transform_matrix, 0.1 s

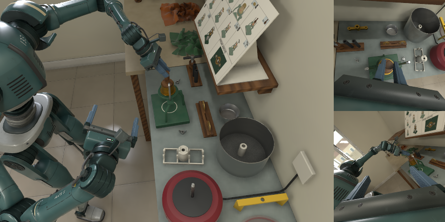R 454 -146 404, -8 98 -16, 91 0 -42, 110. L 552 201 253, 57 -5 -82, -8 -100 0, 21. Base. Camera 679 -549 965, -11 61 -79, 99 11 -6
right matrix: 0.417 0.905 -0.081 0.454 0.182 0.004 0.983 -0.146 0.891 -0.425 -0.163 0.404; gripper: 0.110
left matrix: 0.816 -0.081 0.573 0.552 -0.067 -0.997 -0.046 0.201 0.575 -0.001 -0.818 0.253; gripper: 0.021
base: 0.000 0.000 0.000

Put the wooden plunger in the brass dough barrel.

right matrix: 0.418 0.905 -0.081 0.454 0.182 0.004 0.983 -0.146 0.890 -0.425 -0.163 0.404
left matrix: 0.817 -0.081 0.571 0.552 -0.066 -0.997 -0.047 0.201 0.573 0.001 -0.820 0.225; gripper: 0.000
